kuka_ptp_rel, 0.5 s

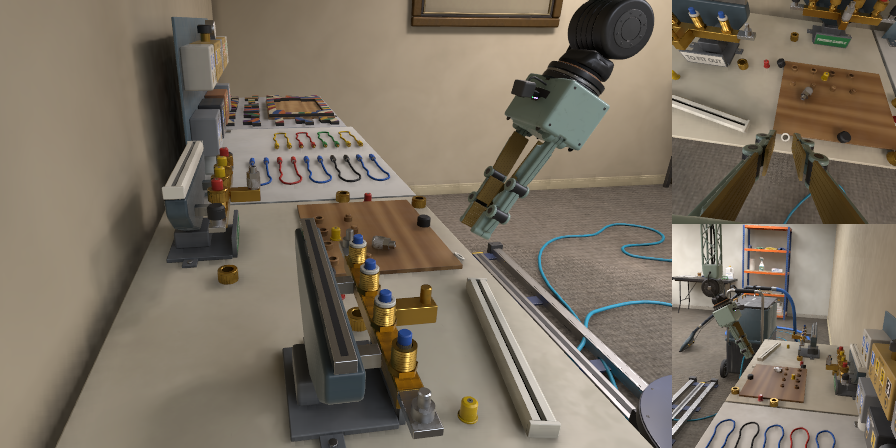R joints 4 48 131 -6 -28 1, 760 -33 78, 49 1 -87, 1 -100 -1, 33. Torso joints 191. Base. Camera 1117 659 379, -15 -91 -39, -99 16 1

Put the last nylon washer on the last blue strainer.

PTP_REL {A1 0.47, A2 0.87, A3 -0.08, A4 -0.41, A5 -0.79, A6 -0.07}
